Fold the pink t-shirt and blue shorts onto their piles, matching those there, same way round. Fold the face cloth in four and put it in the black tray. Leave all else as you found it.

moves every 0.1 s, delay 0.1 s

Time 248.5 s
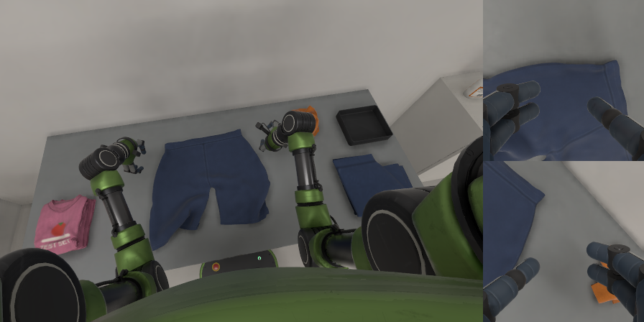C564 R528688372488577563557453568045t500469646i512530647m488530646e552654264 L404690345496598522523480595045t500532645i512470647m488470647e442654241

R528498474493516511500 L487498464494502500500
R523499479494513508500 L490498471
R516499485495509506500 L493500478496501499500
R509500491497505503500 L495499487
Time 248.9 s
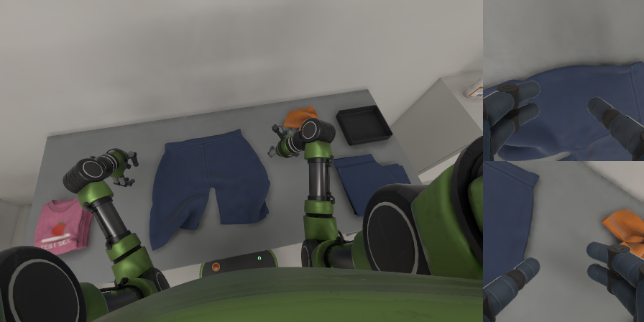C563 R539687362489581557575469558045t500469646i512530647m488530646e552654256 L399689332497599515525486596045t500532645i512470647m488470647e444654237

L498500494
hold
R501499499
hold
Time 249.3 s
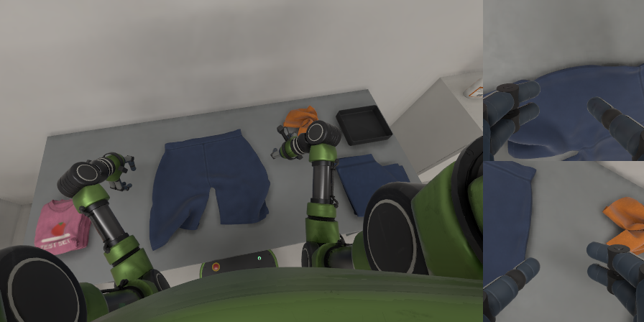C563 R540687361490582556578471556045t500469646i512530647m488530646e552654255 L399689330498599514525487596045t500532645i512470647m488470647e445654236

hold
R500500497499501500500 L499499498501501502500
R499500495498501501500t500501500i500499500m500499500 L497499497501503504500
R499500491497502501500 L496499498501507508500
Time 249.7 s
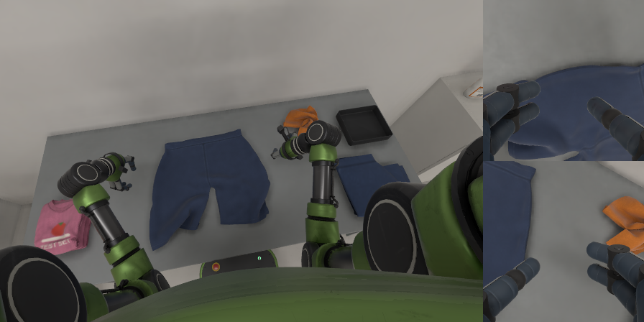C563 R540687360490582556578472556045t500469646i512530647m488530646e552654255 L398689330497599514526487596045t500532645i512470647m488470647e445654236

R498500487495503501500 L495499501500510511500
R498501484494504501500t500501500i500499500m500499500 L494499504500512513500
R497501482493504501500t500502500i500498500m500499500 L493498505500514515500
R497502482493504501500t500503499i500497499m500498499 L493498506501515516500
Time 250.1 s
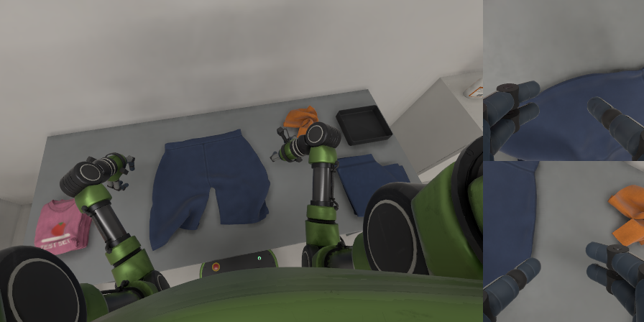C563 R539687356491585551580476555043t500470646i512529647m488529646e552654253 L396689331486598515538491592045t500532645i512470647m488470647e445654236

R497502481493504501500t500501500i500499500m500499500 L494497507501516517500
R497503481492505501500t500502500i500498500m500499500 L494496508501516516500
R497503481492505501500t500500501i500499500m500500501 L495495509500516516500
R497503482493505501500t500502500i500498500m500499500 L495495510500516516500
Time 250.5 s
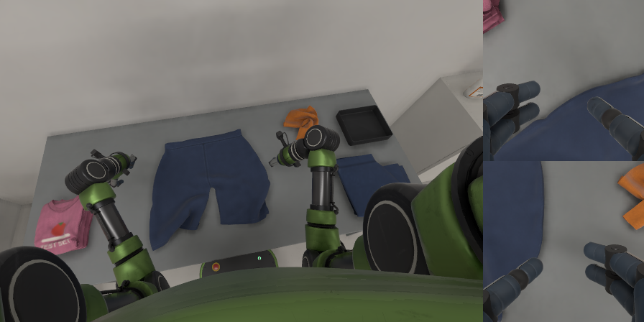C563 R538688350492590544583482552039t500472645i512527647m488528646e552654251 L394688333470593520556500583045t500532645i512470647m488470647e445654236

R497503483493504501500t500501500i500499500 L496495510500516516500
R497503483493504501500t500503499i500498500m500498500 L497494511501516516500
R497504483493504501500t500501500i500499500m500499500 L498493511501516516500
R497504483494504501500t500502500i500498500m500499500 L499493511501516516500
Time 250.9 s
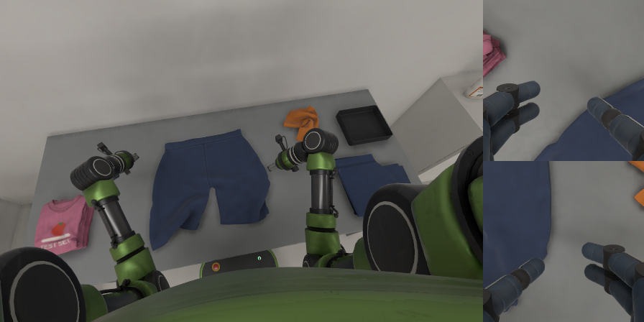C563 R537690344494593536586487549035t500474645i512525647m488527646e552653248 L392686338457586527570512571045t500532645i512470647m488470647e445654236

R497505483494504501500t500501500i500499500 L500493511500517516500t500499500m500501500
R497505484494504500500t500502500i500498500m500498500 L501492512500517516500
R497505484494504500500t500501500i500499500m500499500 L501492513500517516500
R498505485494504500500t500502500i500499500m500499500 L502491513500517516500
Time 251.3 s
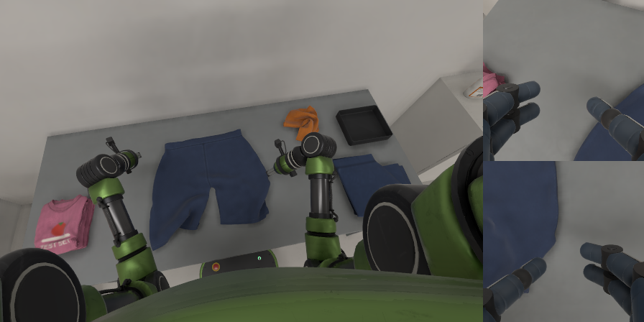C563 R536692338495595530589491545032t500475645i512524646m488526646e552653245 L391684342448577537579526556044t500531645i512470647m488470647e445654236

R498505485494504500500t500506498i500496499m500496499 L504491513500517515500
R497506485494504500500t500501500i500499500m500497500 L505491513500517515500
R497506485494504500500t500503499i500497499 L506491513501517515500
R497506486495504500500t500498501i500500501m500501501 L507491513501517515500
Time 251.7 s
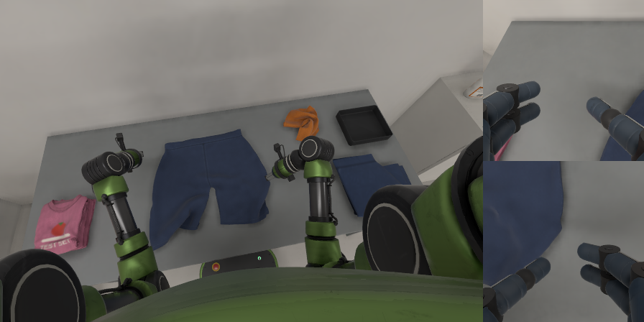C563 R535694333496597523591494542027t500479645i512522646m488523646e552653243 L393681347444567548582541539044t500531645i512470647m488470647e444654236

R498506486495504500500t500501500i500499500m500499500 L508491513500517515500i500501500
R498507487495504500500t500499501i500500501m500499500 L510491513500517515500
R498507487495503500500t500502500i500498500m500498500 L511491513500517515500
R497507487495503500500t500500501i500499500m500499500 L512491513500518515500
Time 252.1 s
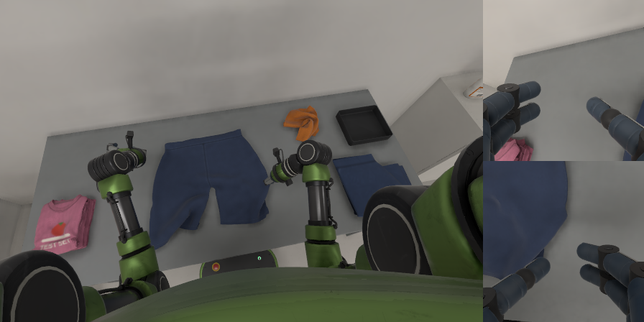C563 R534696329497598517593496538026t500478645i512521647m488523646e553652241 L395677353443556560580556523043t500531645i512470647m488470647e444654237

R497507487496503500500t500502499i500498499m500498499 L513491513500518515500
R497508488496503500500t500501500i500499500m500499500 L514491512500518515500
R497508488496503500500t500502500i500499500m500499500 L515492512500517515500
R498508489496503500500t500499501i500500501m500500501 L516492511500518515500
